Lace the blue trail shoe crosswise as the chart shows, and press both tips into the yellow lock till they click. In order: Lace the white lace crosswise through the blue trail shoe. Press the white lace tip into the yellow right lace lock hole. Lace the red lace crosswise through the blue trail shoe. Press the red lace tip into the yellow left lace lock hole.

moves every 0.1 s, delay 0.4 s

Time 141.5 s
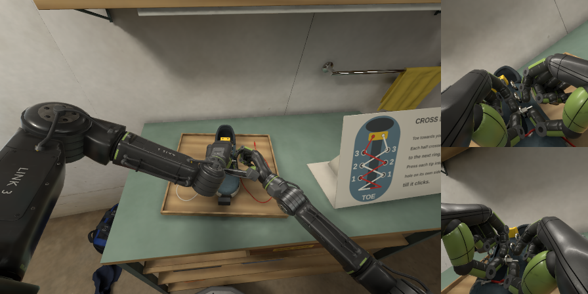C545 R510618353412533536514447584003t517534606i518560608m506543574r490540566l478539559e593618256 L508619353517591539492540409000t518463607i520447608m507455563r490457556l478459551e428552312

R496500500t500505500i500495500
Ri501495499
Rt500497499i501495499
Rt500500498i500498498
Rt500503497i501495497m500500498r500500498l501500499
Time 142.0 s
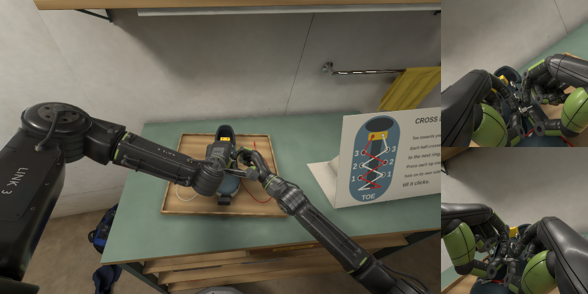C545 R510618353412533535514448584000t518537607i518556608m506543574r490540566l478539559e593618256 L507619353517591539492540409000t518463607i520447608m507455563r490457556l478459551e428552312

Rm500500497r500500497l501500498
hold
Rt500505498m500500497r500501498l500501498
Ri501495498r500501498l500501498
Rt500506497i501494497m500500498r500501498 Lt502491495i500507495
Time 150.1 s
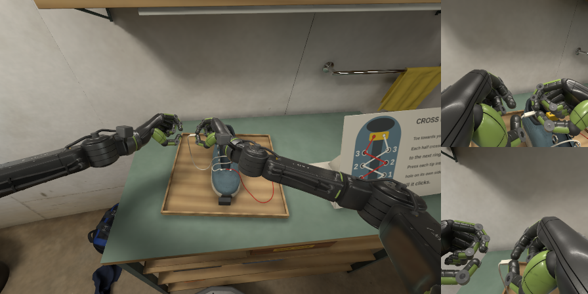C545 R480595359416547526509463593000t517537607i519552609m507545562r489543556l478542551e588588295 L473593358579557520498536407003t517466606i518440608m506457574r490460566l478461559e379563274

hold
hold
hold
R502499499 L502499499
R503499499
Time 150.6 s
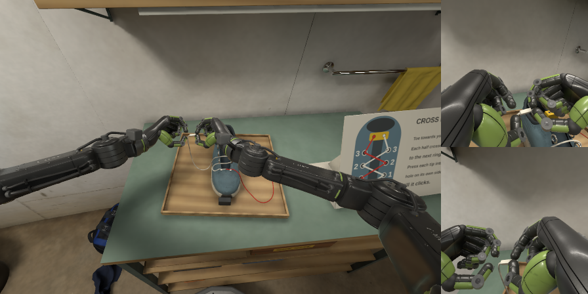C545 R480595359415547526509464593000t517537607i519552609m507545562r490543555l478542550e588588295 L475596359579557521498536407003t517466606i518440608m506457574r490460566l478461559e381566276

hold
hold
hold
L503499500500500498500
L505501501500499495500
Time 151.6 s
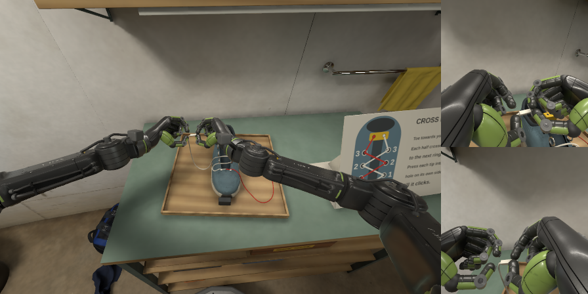C545 R480595360415547526509464593000t517537607i519552609m507545563r490543555l478542550e589588295 L477597360582553521501536407003t517466606i518440608m506457574r490460566l478461559e381569276

L502499499
hold
Lt500496500i500505500
hold
Lt500496500i501505500
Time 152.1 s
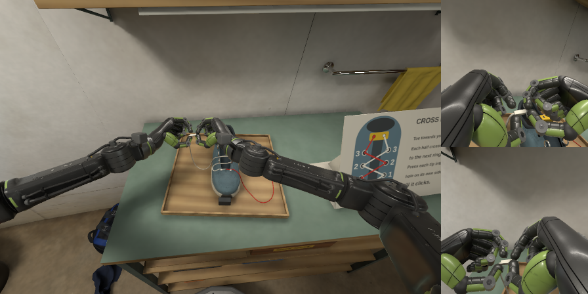C545 R480595360415547526509464593000t517537607i519552609m507545563r490543555l478542550e589588295 L479597360584550522503537407003t517466606i518440608m506457574r490460566l478461559e383575276

Lt500502500i501506500
Lt501499498i501504498m500499500
L501499499t502490493i502510492m500500498r500500497l501499498
Lt502481488i503515487m501500497
Lt503479487i504518486m500500497r500500497l501499497
Lt502483491i503515490m500500497r500500497
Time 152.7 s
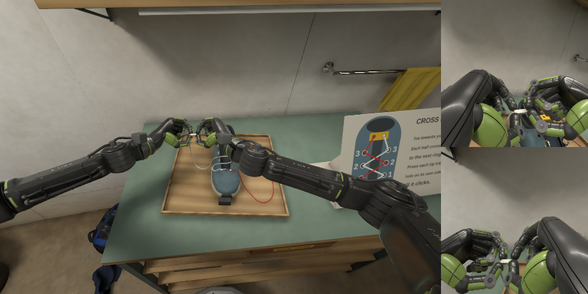C545 R480595360415547526509464593000t518537607i520552609m507545563r490543555l478542550e589588295 L479597360584550522503537407000t517464607i519445609m506457574r490460566l478461559e383575276

Lt501488494i502512493m500500497r500500497l501500498
Lt501491495i502510494m500500497r500500497l500500498
Lm500500497r500500497l500500498
Lt501490495m500500497l500500498
Lm500500497r500499497l500499498
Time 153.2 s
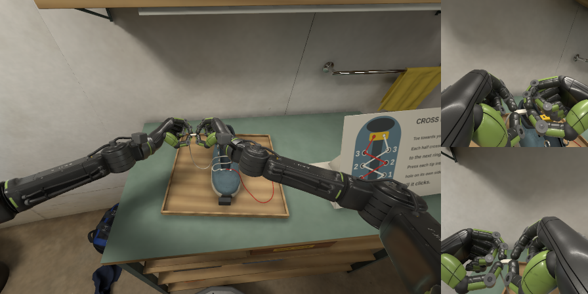C545 R480596360415547526509464593000t518537607i520552609m507545563r490543555l478542550e589588295 L479597360584550522503537407000t518463606i519446608m506457571r490460563l479460556e383575276

hold
Lm500500497l500499498
hold
Rt501507496i501494496 Lm500499498r500499499l500499499
Rt500501499i500499499
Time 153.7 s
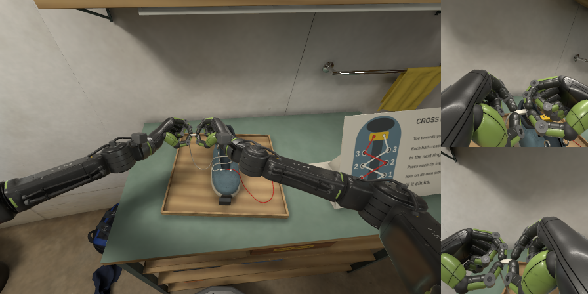C545 R480596360415547526509464593000t518537607i520552609m507545563r490543555l478542550e589588295 L479597360584550522503537407000t517463606i519446608m506457566r490459558l479460553e383575276

Rt500498500i500502500
Rt500496500i500504500 Lm500499500r499499499
Rt500493501i499508500m500499502r500499501l500499501
Rt500498500m500499505r501497503l500499503
Rm500500506r500499505l501498506
Rt500502499i499501500m500500506r500497505l501499504
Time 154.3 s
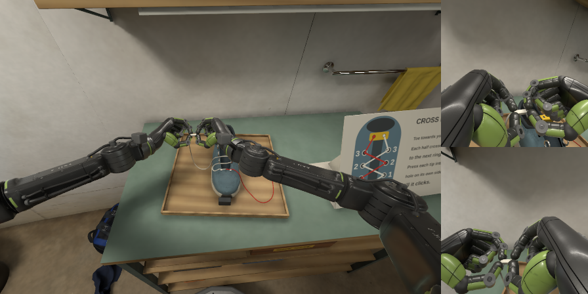C545 R480596360415547526509464593000t518536607i520553608m507545563r490543555l478542550e589588295 L479597360584550522503537407000t518462606i519446608m506456563r490458557l478458551e383575276

Rt500501499m499500506r500499506l501498504
Rl501498503
R503498499r500501503
R510497498500500499500m500500502r500500502l500500502
R515497497501501496500r500500502
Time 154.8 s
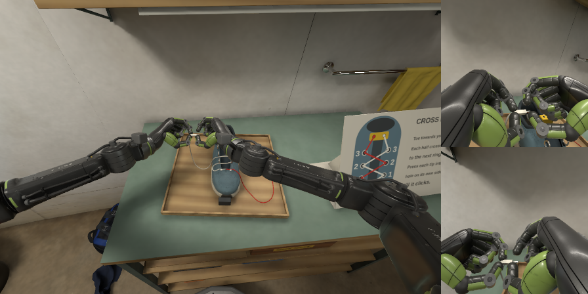C545 R480595360415547526509464593004t518533607i518560608m507545569r490541560l478540555e589588295 L479597360584550522503537407000t517462606i519446608m506455563r489458556l478458551e383575276

R517500496503502491500
R515503496504503488500m500500501l500500501
R515504496504504486500
R514504496504504485500e506484504 L502502499
R515504496505504484500e505483504 L506511498501499498500
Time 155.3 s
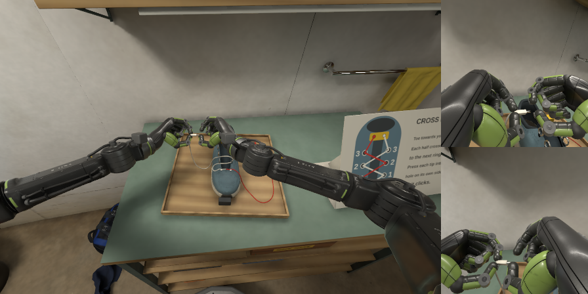C545 R483595359417549527508463592004t518534606i518560608m506544573r490540565l479539559e592586295 L479597360584550522503537407000t517462606i519446608m506455563r489458556l478458551e383575276

R515505496505504484500 L510520496501497497500
R514507496504504484500 L513527495501496497500t502489494i503512493r500499500
R514509497504504485500 L514530495502496496500t501490495i502510494
R513512498504504485500 L514531495502496496500
R512517499504504485500 L514528496502497496500i502511493
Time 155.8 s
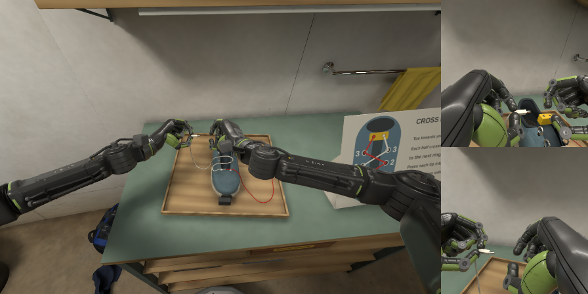C545 R492598358434565537504454589004t518534606i518560608m506544574r490540566l478539559e596579296 L480599360584549523504537407000t517462606i519446608m506455563r489458556l478458551e384579276

R510520499504504486500e495501503 L514519497501498497500t501489494
R508521500504503489500e495503502 L513511499
R505519500502502493500 L513504500
R502516499 L511502500501499500500
R501507499 L506500499i501512492
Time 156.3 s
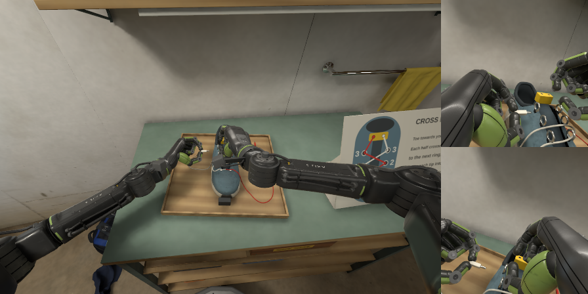C545 R500606358458577547496446584004t518534606i518560608m506544574r490540566l478539559e596577297 L487615359586542530512539409000t518462606i520446608m506455563r490457556l478458551e395602268

L502499499500500500500
hold
Lt502490495i502511494
Li502510494
hold
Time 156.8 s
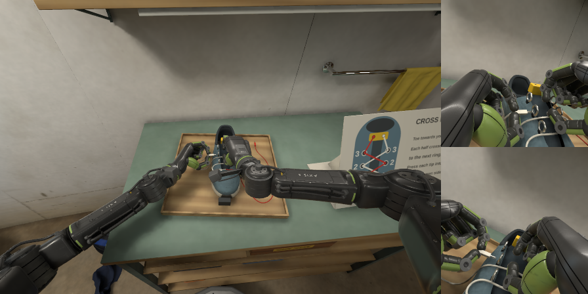C545 R502615358468580551493444583004t518534606i518560608m506544574r490540566l478539559e594580296 L492618359586541531515540409000t517462606i520447608m506455563r490457556l478458551e401608267

L502498499
L504498499
L505498500
L505498500e501499505
L505498499e501499505
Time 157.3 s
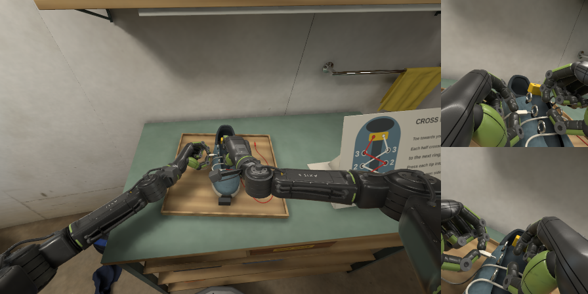C545 R502615358468580551493444583004t518534606i518560608m506544574r490540566l478539559e594580296 L492618359586541531514539409000t517462606i520447609m506455563r490457556l478458551e401608268

L505498499e502500503
L505498499e503500502
L505499499
L505499499
L506499499
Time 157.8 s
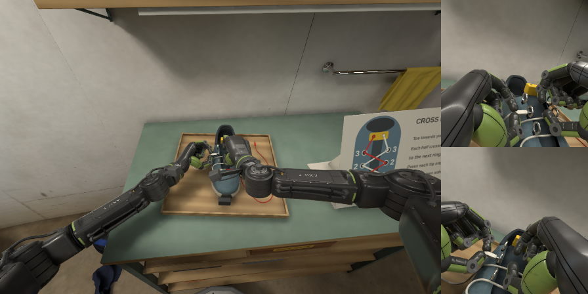C545 R502614358468580551493445583004t518534606i518560608m506544574r490540566l478539559e594580296 L495618359586541531514539409000t517462606i520447609m506455563r490457556l478458551e402607270

L506498499
L505499499
L504499499
hold
Lt502487493i502513491
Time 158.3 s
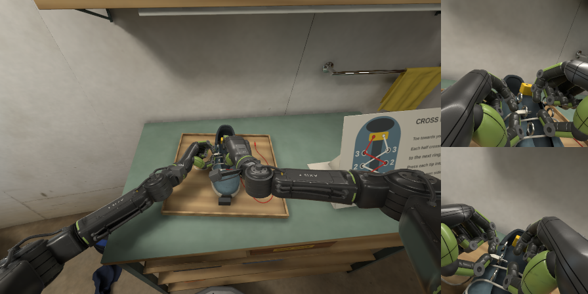C545 R502615358468580551493444583004t518534606i518560608m506544574r490540566l478539560e594580296 L497618359586541531514539409000t517462606i520447609m506455563r490457556l478458551e404608270

Lt502485492i502515490
Lt503482489i503517487
R498500499499499499500 Lt504480487i505519485
R496501500497499498500 Lt504479486i505521484
R495502501495499497500
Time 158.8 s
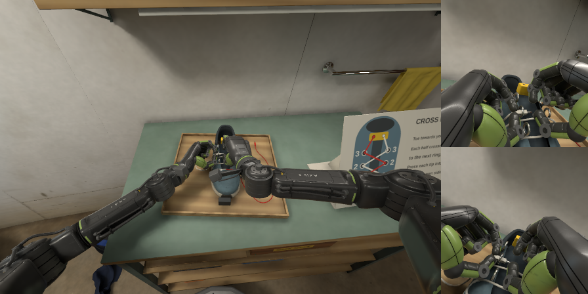C545 R502615358468580551493444583004t518534606i518560608m506544574r490540566l478539559e594580296 L499617359586541531514539409000t517462606i520447609m506455563r490457556l478458551e405608271

R495502501496499497500
R496502501498499498500 Li505521483
R498503501
hold
hold
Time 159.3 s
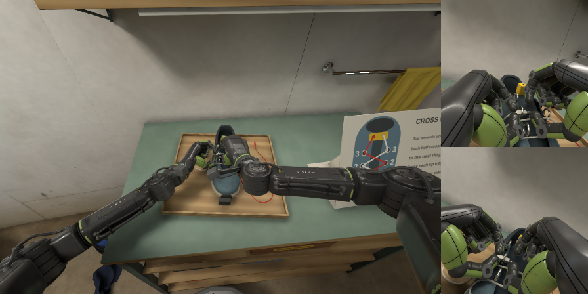C545 R501615358469582548491447584004t518534606i518560608m506544574r490540566l478539559e593578298 L499617359586541531514539409000t516462606i519447609m506455563r490457556l478458551e405608271

Rt500504500i501495499
Ri501494499
Rt500504500
Rt500498500i501495500
R500499499i501495500
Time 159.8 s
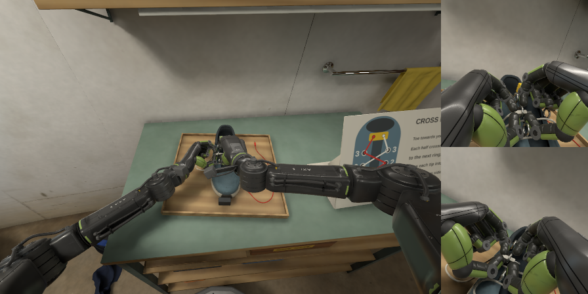C545 R500617359471584545489450586004t518534606i518560608m506544574r490540566l478539559e591578299 L499617359586541531514539409000t516462606i519447609m506455563r490457556l478458551e405608271

hold
Ri500494499
Ri500494498
Rt500503499i500497498
Rt501509496i502493495m500500498r500501498l501501498
